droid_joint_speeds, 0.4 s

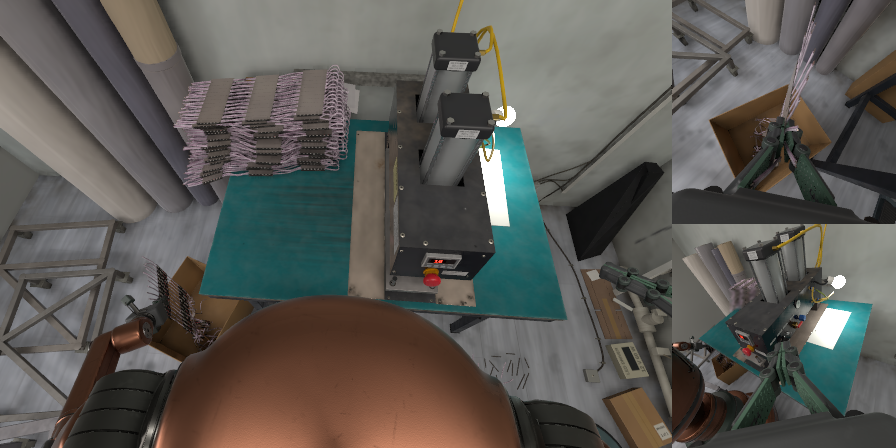R joints -20 44 65 115 -69 96 -43, 306 -475 1136, 66 56 -50, 65 -76 0, 0. L joints -21 40 4 71 -131 19 2, 328 635 545, 54 26 -80, 45 -90 1, 2. Torso joints 412. Camera 85 4 1693, 46 3 -89, 7 -100 0

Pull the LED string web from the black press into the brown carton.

[0.00, 0.00, 0.00, 0.00, 0.00, 0.00, 0.00, 1.00, 0.49, 0.17, -1.05, -0.86, 0.85, -0.70, -0.11, 1.00, 0.000]
